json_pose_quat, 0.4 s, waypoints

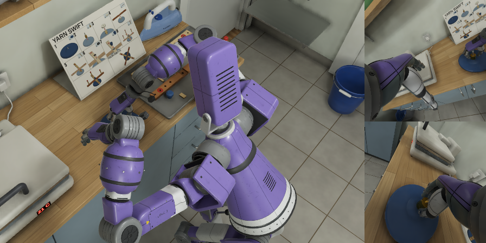R 514 8 70, 0 -1 -100, 54 84 -1, 33, tips 15 22 124, 24 70 126, 6 71 125, -10 40 66. L 375 280 336, 0 0 -100, -100 0 0, 96, tips 15 12 123, 21 -106 124, 4 -106 125, -13 -107 122. Base. Camera -130 842 1465, 25 -55 -80, -86 -50 8
{"right": {"position": [0.514, 0.008, 0.070], "rotation": [0.003, 0.283, 0.959, -0.003], "gripper": 0.033, "thumb": [0.015, 0.022, 0.124], "index": [0.024, 0.070, 0.126], "middle": [0.006, 0.071, 0.125], "ring": [-0.010, 0.040, 0.066]}, "left": {"position": [0.375, 0.280, 0.336], "rotation": [0.000, 0.707, -0.707, 0.000], "gripper": 0.096, "thumb": [0.015, 0.012, 0.123], "index": [0.021, -0.106, 0.124], "middle": [0.004, -0.106, 0.125], "ring": [-0.013, -0.107, 0.122]}, "base": [0.000, 0.000, 0.000]}

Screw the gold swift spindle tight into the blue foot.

{"right": {"position": [0.517, 0.007, 0.069], "rotation": [0.001, -0.052, 0.999, -0.003], "gripper": 0.032, "index": [0.024, 0.071, 0.126], "middle": [0.005, 0.070, 0.126], "ring": [-0.010, 0.040, 0.065]}, "left": {"position": [0.375, 0.279, 0.336]}}
